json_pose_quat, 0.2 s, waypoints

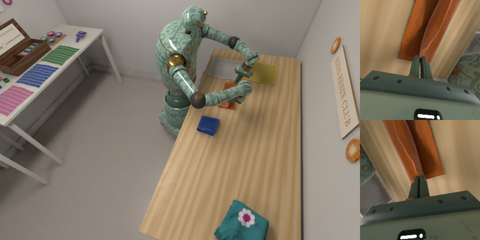R 482 -234 866, -35 25 -90, 90 -17 -40, 2. L 488 -29 862, -36 -24 -90, -90 -17 41, 6. Base. Camera 546 -1183 1894, -27 54 -80, 94 34 -8
{"right": {"position": [0.482, -0.234, 0.866], "rotation": [0.211, -0.763, -0.608, 0.062], "gripper": 0.002}, "left": {"position": [0.488, -0.029, 0.862], "rotation": [0.212, 0.763, -0.607, -0.068], "gripper": 0.006}, "base": [0.000, 0.000, 0.000]}

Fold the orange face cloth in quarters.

{"right": {"position": [0.493, -0.233, 0.852], "rotation": [0.214, -0.775, -0.590, 0.076], "gripper": 0.001}, "left": {"position": [0.501, -0.028, 0.848], "rotation": [0.214, 0.775, -0.589, -0.079], "gripper": 0.007}}
